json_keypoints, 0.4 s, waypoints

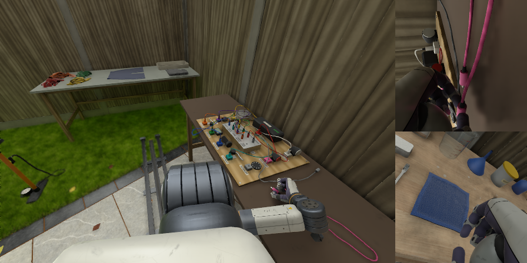R 392 -471 1064, 0 0 -100, 100 0 0, 6, tips 18 32 106, 18 62 108, 7 44 74, -10 40 66, -22 39 59. L 429 449 821, -43 63 -65, -83 -56 0, 1, tips 18 -36 107, 19 -59 108, 6 -43 66, -10 -40 59, -21 -40 53. Base. Head 85 36. Camera 58 87 1430, 7 80 -59, 100 -9 0
{"right": {"points": [392.5, -470.6, 1183.9, 378.8, -470.9, 1064.0, 405.2, -470.9, 1063.9], "thumb": [18.1, 31.5, 106.2], "index": [18.2, 62.4, 107.9], "middle": [6.6, 43.5, 73.9], "ring": [-9.8, 40.3, 66.0], "little": [-21.5, 39.5, 59.4]}, "left": {"points": [479.9, 373.6, 899.0, 420.2, 443.5, 821.2, 437.2, 455.1, 821.3], "thumb": [18.4, -35.5, 106.6], "index": [18.7, -58.7, 107.8], "middle": [6.1, -43.5, 66.2], "ring": [-9.5, -40.1, 58.8], "little": [-21.2, -39.6, 53.5]}, "base": [0.0, 0.0, 0.000], "head": [1.482, 0.630]}

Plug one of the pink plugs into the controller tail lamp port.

{"right": {"points": [392.4, -470.5, 1183.6, 378.5, -470.8, 1063.7, 405.2, -470.8, 1063.6], "thumb": [18.0, 31.3, 106.3], "index": [18.2, 62.0, 107.4], "middle": [6.6, 43.9, 73.6], "ring": [-9.8, 40.2, 65.6], "little": [-21.5, 39.5, 59.2]}, "left": {"points": [479.9, 373.5, 911.9, 420.3, 443.5, 834.1, 436.8, 454.8, 834.2], "thumb": [19.4, -47.5, 98.5], "index": [21.7, -44.6, 99.8], "middle": [6.1, -44.5, 62.7], "ring": [-10.0, -41.5, 56.0], "little": [-21.3, -41.1, 50.8]}, "base": [0.0, 0.2, 0.000]}
